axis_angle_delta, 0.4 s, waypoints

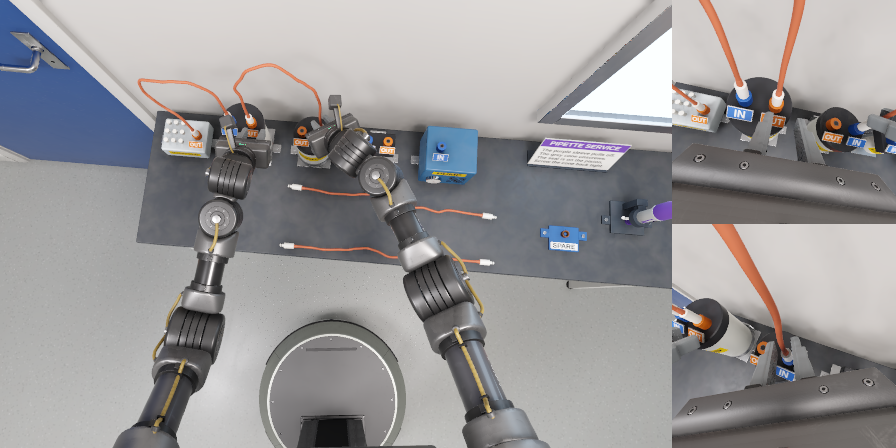R 772 6 202, 61 31 -73, 44 -90 -1, 21. L 746 163 207, 70 -8 -71, -11 -99 0, 30. Base. Camera 364 -23 1186, 17 0 -99, -2 -100 0

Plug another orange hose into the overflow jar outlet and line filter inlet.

right position: 0.0 0.0 0.0; gripper: 0.0
left position: 0.0 0.0 0.0
base: 0.0 0.0 0.0
